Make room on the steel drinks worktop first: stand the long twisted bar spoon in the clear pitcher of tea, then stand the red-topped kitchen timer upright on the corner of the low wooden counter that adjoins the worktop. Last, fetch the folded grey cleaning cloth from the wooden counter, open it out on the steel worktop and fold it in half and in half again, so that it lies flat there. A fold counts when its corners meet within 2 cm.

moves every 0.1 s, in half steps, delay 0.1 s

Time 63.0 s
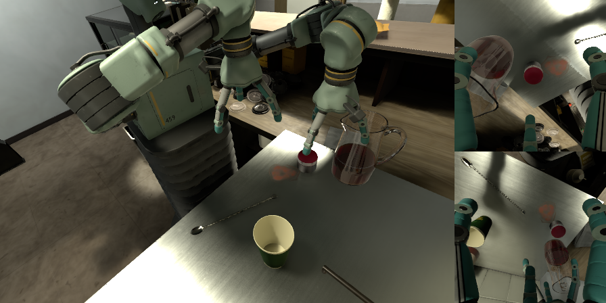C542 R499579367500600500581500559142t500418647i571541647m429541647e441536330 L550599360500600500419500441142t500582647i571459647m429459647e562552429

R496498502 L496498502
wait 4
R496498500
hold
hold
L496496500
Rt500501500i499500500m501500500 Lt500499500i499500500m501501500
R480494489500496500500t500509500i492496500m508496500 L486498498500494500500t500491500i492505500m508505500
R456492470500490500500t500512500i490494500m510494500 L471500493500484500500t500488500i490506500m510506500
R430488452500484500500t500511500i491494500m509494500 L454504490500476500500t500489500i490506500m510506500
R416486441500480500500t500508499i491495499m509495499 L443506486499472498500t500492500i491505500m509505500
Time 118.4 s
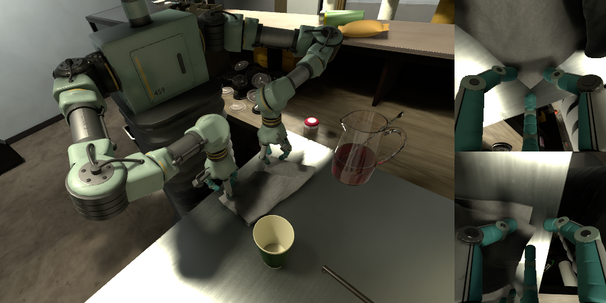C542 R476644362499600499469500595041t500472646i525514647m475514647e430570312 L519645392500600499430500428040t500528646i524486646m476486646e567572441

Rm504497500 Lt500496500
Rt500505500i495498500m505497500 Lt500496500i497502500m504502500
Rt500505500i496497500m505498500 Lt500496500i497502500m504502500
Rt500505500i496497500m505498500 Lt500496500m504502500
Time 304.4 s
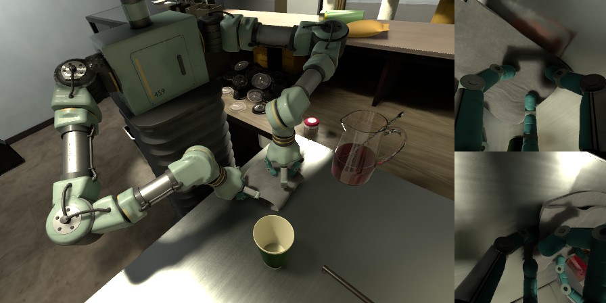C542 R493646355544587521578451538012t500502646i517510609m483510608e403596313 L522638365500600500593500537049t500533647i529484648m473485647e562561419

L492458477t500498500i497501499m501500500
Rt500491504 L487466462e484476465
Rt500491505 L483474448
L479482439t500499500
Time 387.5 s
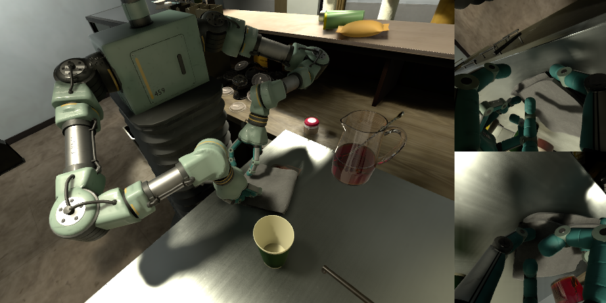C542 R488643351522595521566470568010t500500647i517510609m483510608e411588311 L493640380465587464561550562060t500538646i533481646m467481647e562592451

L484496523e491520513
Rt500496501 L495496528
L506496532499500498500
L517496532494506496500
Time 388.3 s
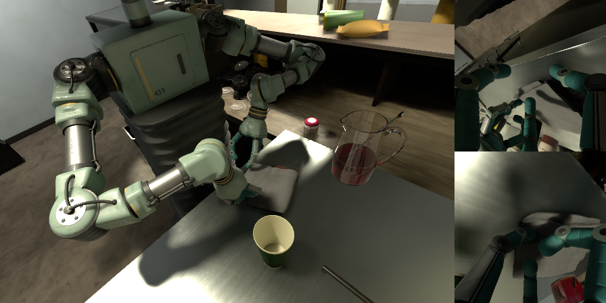C542 R489643351522595521566470568010t500500646i517510609m483510608e411588311 L496640388465585460569552550060t500538646i533481646m467481647e563591463

L533500516468538482500
Rt500497503 L533500516468538482500
L532500517468536483500
L532500517468536483500
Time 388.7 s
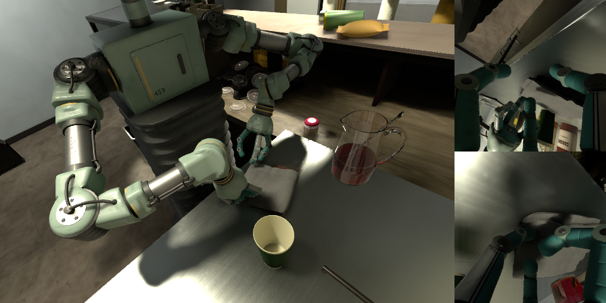C542 R489643351522595521566470568010t500500647i517510609m483510608e411588311 L502640390464581453582551526060t500538646i533481646m467481647e563586474

L531500515471534484500
L523500512479526488500
hold
Rt500496501
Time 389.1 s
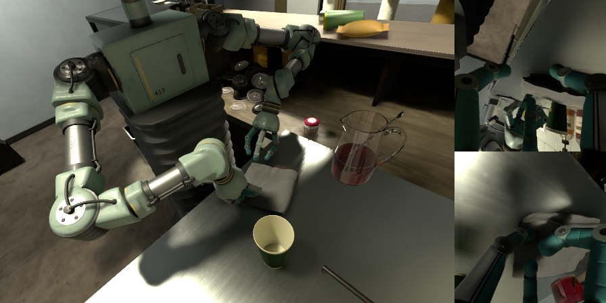C542 R489643351522595521566470568010t500500647i517510609m483510608e411588311 L506640392462577448588547506060t500538646i533481646m467481647e563581481

hold
hold
hold
L489496496508490503500e503506483
L482494490517480508500e505514467
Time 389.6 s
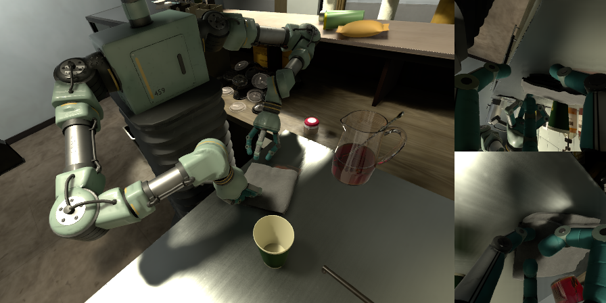C542 R489643351522595521566470568010t500500646i517510609m483510608e411588311 L506640392462577448588547505060t500538646i533481646m467481647e563581481

Rt500497502 L476494486524470514500e505518454
L476494485527466516500e503522448
L476494485529466516500e502526446
L474492485529466516500e500528445
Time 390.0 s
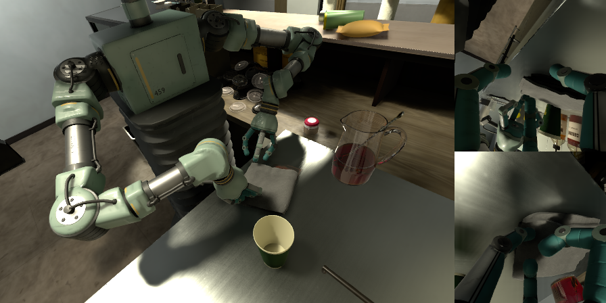C542 R489643351522595521566470568010t500500647i517510609m483510608e411588311 L503640390464580452582551524060t500538646i533481646m467481647e564584474

L474492485529466516500e499526444
L474492485529466516500
L476494485529466516500
L476496485528468514500
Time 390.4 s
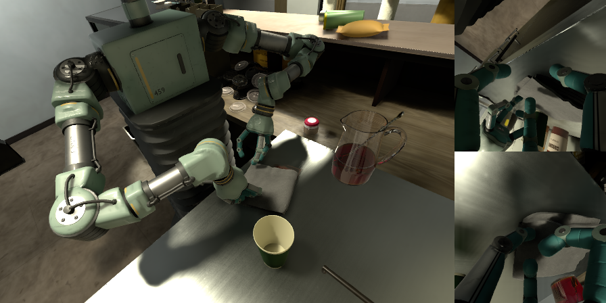C542 R489643351522595521566470568010t500500647i517510609m483510608e411588311 L500639388465584459571552547060t500538646i533481646m467481647e564588466

L479500483520474511500
L481504482514484507500
L483508481
L485510481
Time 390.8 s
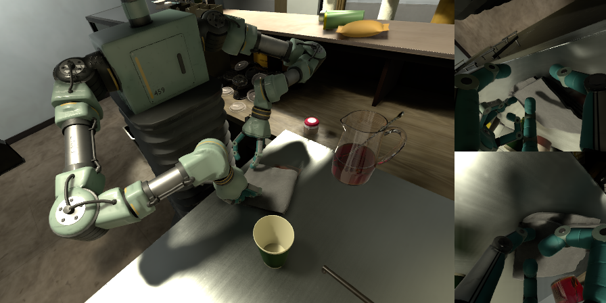C542 R489643351522595521566470568010t500500647i517510609m483510608e411588311 L497640385465586464561550562060t500538646i533481646m467481647e563592459

L487506480
L487504482
L488500483
L488498483
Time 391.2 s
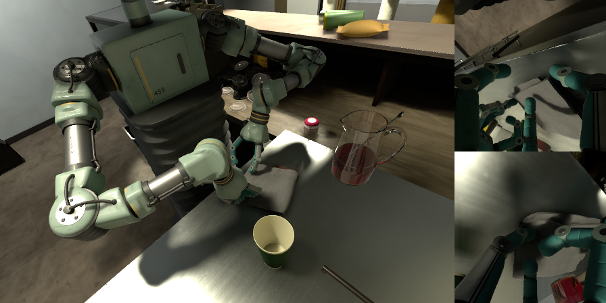C542 R489643351522595521566470568010t500500647i517510609m483510608e411588311 L495641382465587464560550562060t500538646i533481646m467481647e562594455

L489490485
L492482488
L492476488
L492476486
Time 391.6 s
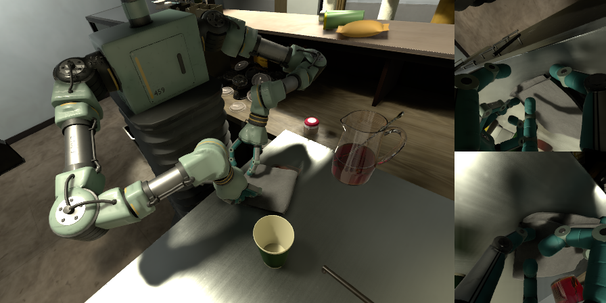C542 R489643351522595521566470568010t500500647i517510609m483510608e411588311 L494640380465587464560550562060t500538646i533481646m467481647e561594452

L490482483
L491488480
L490492478
Rt500496502 L489496481
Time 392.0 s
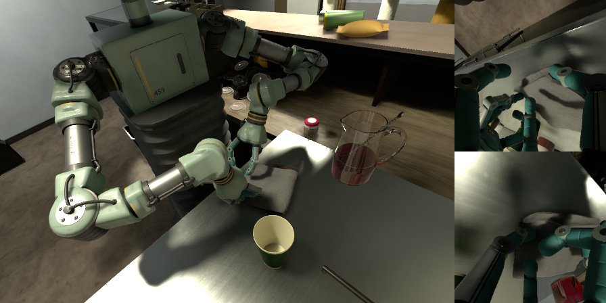C542 R489643351522595521566470568010t500500647i517510609m483510608e411588311 L493637377465587464560550562060t500538646i533481646m467481647e561594448

L490502487
L492508493
L495512498e498504496
L496512500e500502500
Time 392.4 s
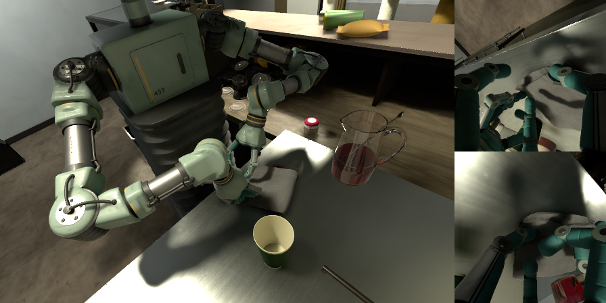C542 R489643351522595521566470568010t500500647i517510609m483510608e411588311 L492638375465587464560550562060t500538646i533481646m467481647e560595446

L498510501
hold
hold
hold
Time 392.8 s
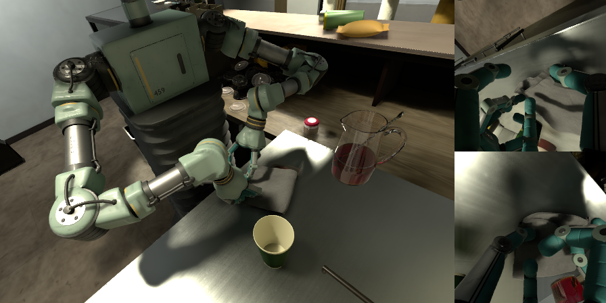C542 R489643351522595521566470568010t500500647i517510609m483510608e411588311 L492640375465587464560550562060t500538646i533481646m467481647e560595446

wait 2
L500494504
L501490508
L502484510
L501480506
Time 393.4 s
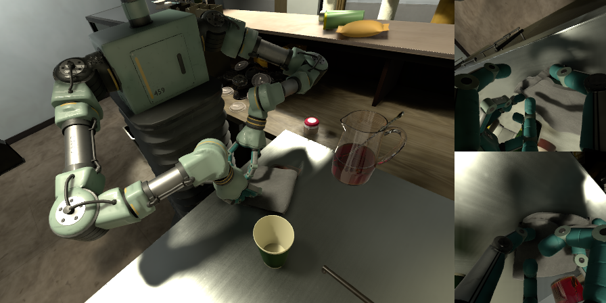C542 R489643351522595521566470568010t500500647i517510609m483510608e411588311 L492639376465587464560550562060t500538646i533481646m467481647e561594447

L501476502
L500476500
hold
hold
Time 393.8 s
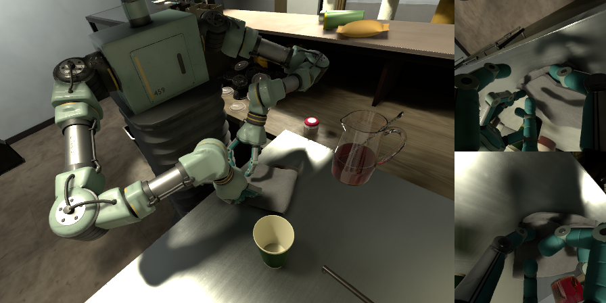C542 R489643351522595521566470568010t500500647i517510609m483510608e411588311 L493636376465587464560550562060t500538646i533481646m467481647e562592446

L498494501
hold
hold
hold
L499492503
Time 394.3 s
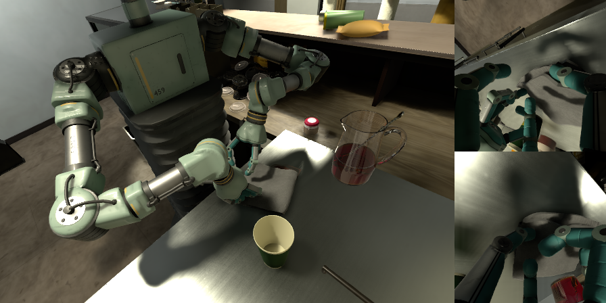C542 R489643351522595521566470568010t500500647i517510609m483510608e411588311 L493635376465587464560550562060t500538646i533481646m467481647e562592446

L502488505
L501486502
L498490495
L493494485
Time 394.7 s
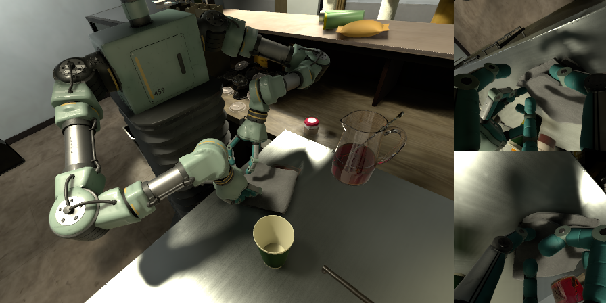C542 R489643351522595521566470568010t500500647i517510609m483510608e411588311 L493634376465587464560550562060t500538646i533481646m467481647e562591446

L492498482
hold
L495498494
hold
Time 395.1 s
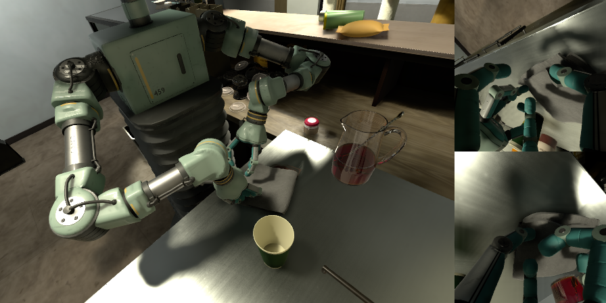C542 R488643351522595521566470568010t500500647i517510609m483510608e411588311 L492634374465587464560550562060t500538646i533481646m467481647e562592444

hold
L494508501
L491518500
L488526499
L491526500
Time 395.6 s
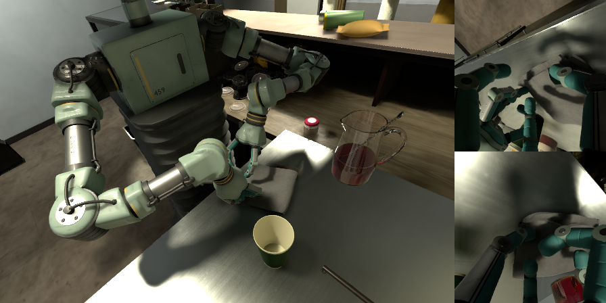C542 R489643351522595521566470568010t500500647i517510609m483510608e411588311 L492636373465587464560550562060t500538646i533481646m467481647e561593444

L494524501
L496520502
L500514504
L501508506
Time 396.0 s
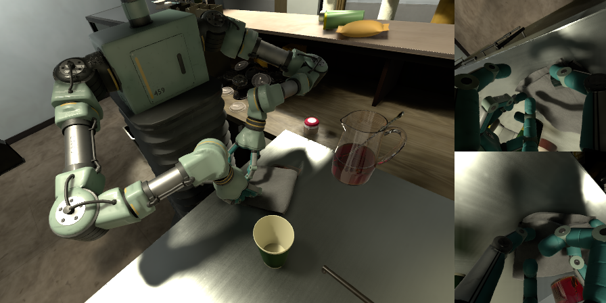C542 R489643351522595521566470568010t500500647i517510609m483510608e411588311 L491640373465587464560550562060t500538646i533481646m467481647e560596445

L504502509
L504500509
L505498511
L504498509t500502501
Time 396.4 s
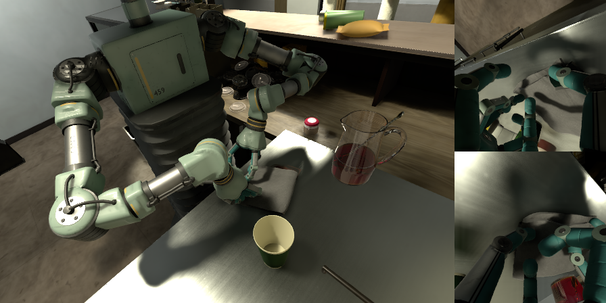C542 R488643351522595521566470568010t500500647i517510609m483510608e411588311 L492640375465587464561550562059t500536646i533481646m467481647e560595447

L502498510t500503501
L502498510
hold
Lt500503501
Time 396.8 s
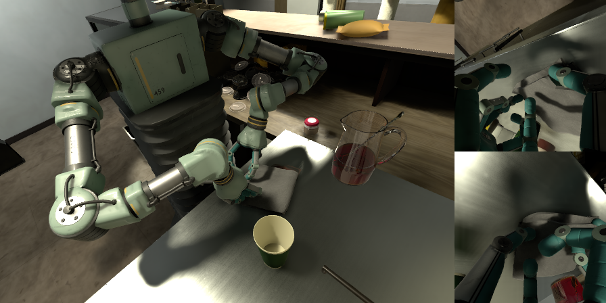C542 R488643351522595521566470568010t500500647i517510609m483510608e411588311 L493640376465587464561550562059t500537646i533481646m467481647e561595448

L499500503
Lt500504501
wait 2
L498492501e505492496
L498486501e506488493
L496480502t500505500
